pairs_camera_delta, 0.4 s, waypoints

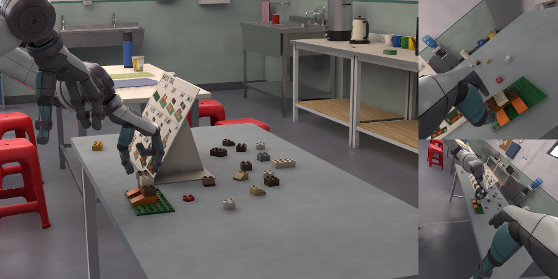R -266 -23 1298, 3 97 22, 43 -21 88, 119, tips 21 -14 152, 30 130 154, 6 130 155. L -176 71 1822, 1 97 24, -98 6 -19, 26, tips 21 -26 153, 22 -90 155, 9 -54 93. Base. Camera 554, -2 -98 -22

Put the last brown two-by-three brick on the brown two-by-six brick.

R: position x=+0 y=+0 z=+0 rotation rx=-0.1 ry=+0.0 rz=-0.1 thumb thumb_x=+0 thumb_y=+0 thumb_z=+0 index index_x=+0 index_y=+0 index_z=+0 middle middle_x=+0 middle_y=+0 middle_z=+0 | L: position x=-6 y=-17 z=+0 rotation rx=+1.1 ry=+26.9 rz=+6.2 grip=+1 thumb thumb_x=+0 thumb_y=+1 thumb_z=+0 index index_x=+0 index_y=+0 index_z=+0 middle middle_x=+0 middle_y=+0 middle_z=+0 | base forward=+0 left=+0 turn_left=+0.0
